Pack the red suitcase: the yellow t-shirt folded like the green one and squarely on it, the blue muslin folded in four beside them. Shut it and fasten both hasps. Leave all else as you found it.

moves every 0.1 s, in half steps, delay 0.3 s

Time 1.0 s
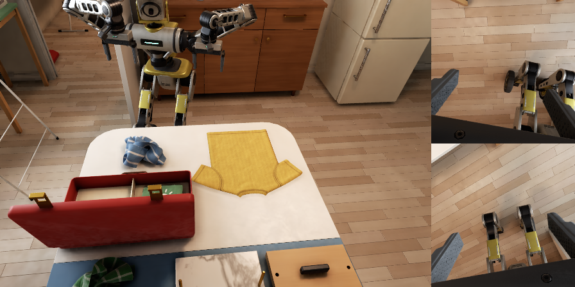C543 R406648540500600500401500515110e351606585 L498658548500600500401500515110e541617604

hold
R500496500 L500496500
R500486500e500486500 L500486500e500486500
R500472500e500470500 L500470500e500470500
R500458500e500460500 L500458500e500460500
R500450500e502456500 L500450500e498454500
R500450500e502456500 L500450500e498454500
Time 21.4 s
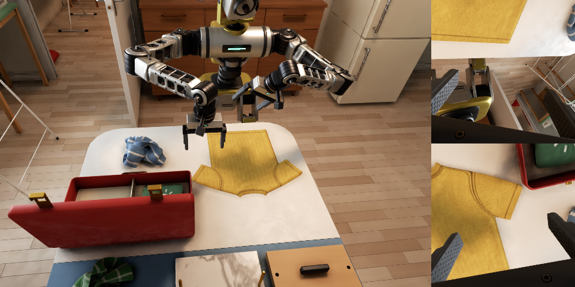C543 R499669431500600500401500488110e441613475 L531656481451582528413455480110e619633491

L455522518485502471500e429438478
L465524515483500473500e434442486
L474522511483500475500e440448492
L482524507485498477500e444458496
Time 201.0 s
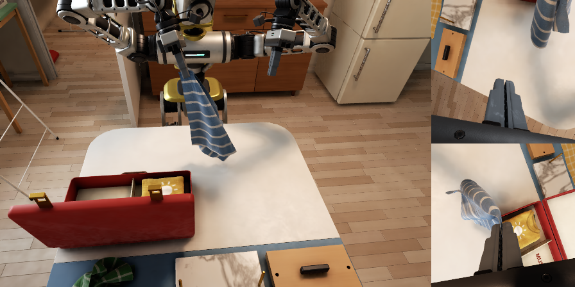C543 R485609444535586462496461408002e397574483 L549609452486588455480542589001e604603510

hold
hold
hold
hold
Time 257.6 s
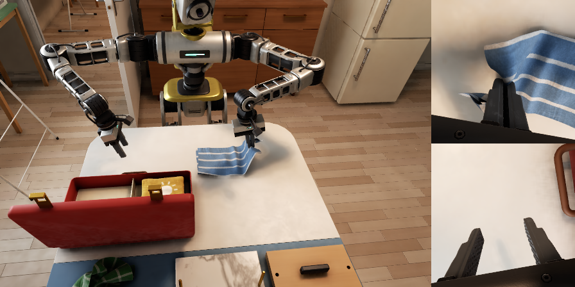C543 R423692447524597502512499401053e360624496 L542685452522597503403522489003e592623486

hold
hold
L488498498500500494500
L476494495502500488500e469486471
Re502498498 L470492495502500486500
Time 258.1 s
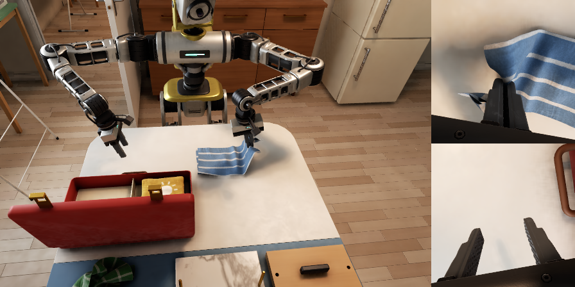C543 R423692447524597502512499401053e360624496 L542685452522598503403522489003e592623486

L468492497503500484500
L464494497501500484500
L462496495503500482500e439488462
L462498495503500480500e431474464
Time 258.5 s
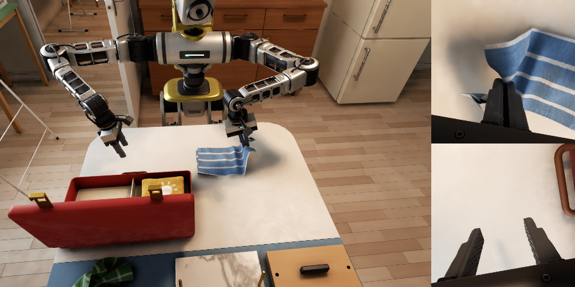C543 R423691447524597502512499401053e360623496 L536684451532595504406532489003e583620479

L460502497503500480500e423472465
L458506497503500480500e419476469
L458510495501500478500e413480473
L460516495503500478500e413488479
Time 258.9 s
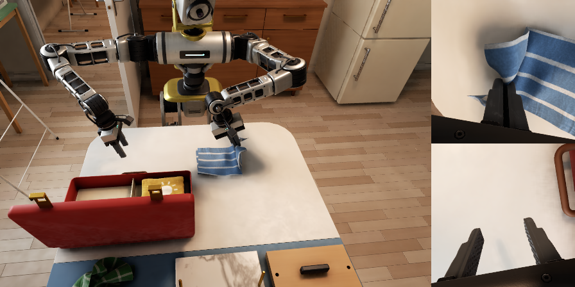C543 R423691447524597502512499401053e360624496 L526684450547588506412547490003e568616471

L462516495503500478500e415502483
L462518495503500480500e414510487
L464522495503500480500e416508493
L466524497503502482500e424516497
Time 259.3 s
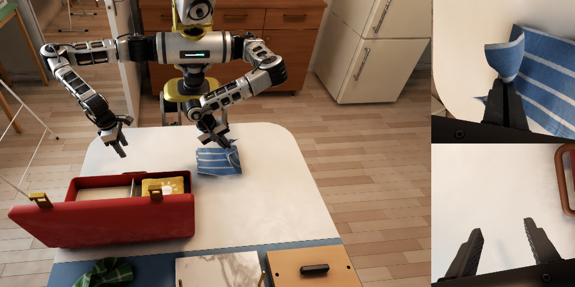C543 R423692447524597502512500401053e360624496 L519686449559580508420560491003e549614466

L468524497501502482500
L472526497501500482500
L474528495501500484500
L476530497502500486500
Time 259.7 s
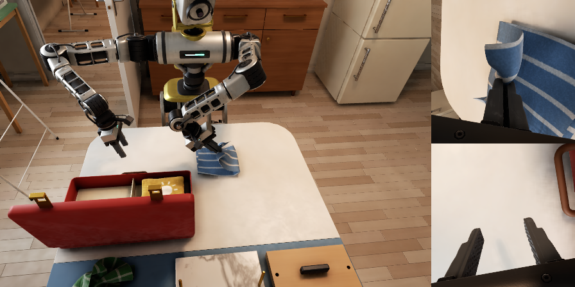C543 R423692447524597502512499401053e360624496 L511691448571570509430571492003e532618465

L480528499502500488500
L488518500e482530505
hold
hold
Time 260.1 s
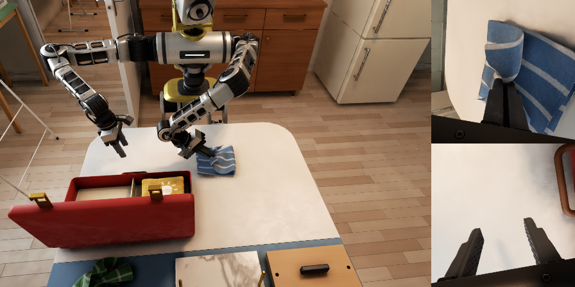C543 R423692447524597502512499401053e360624496 L506698448578562510439579493003e520627467

hold
hold
hold
hold
L496506498
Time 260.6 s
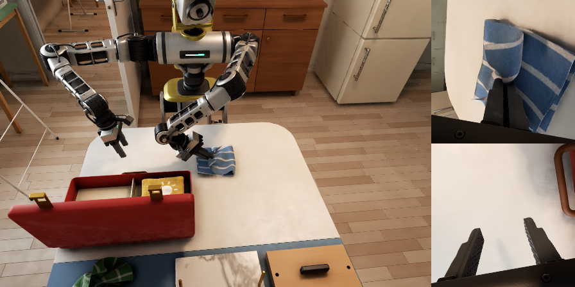C543 R423692447524597502512499401053e360624496 L505698448578562510439579493003e520629467

L492510498498502500500
L492512500
L494510500500500500509
L498502500
L504494500500500500516
L508488502
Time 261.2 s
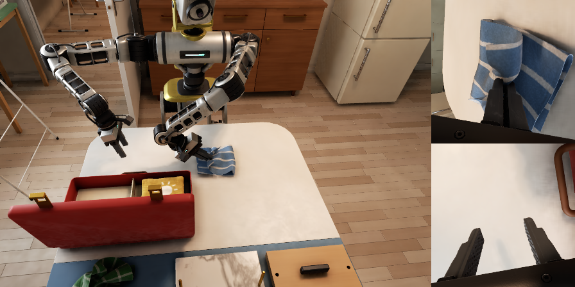C543 R423692447524597502512499401053e360624496 L504700447578562509439579493012e518631467

L510486502500500500517
L512486500
L512486500
L508492502
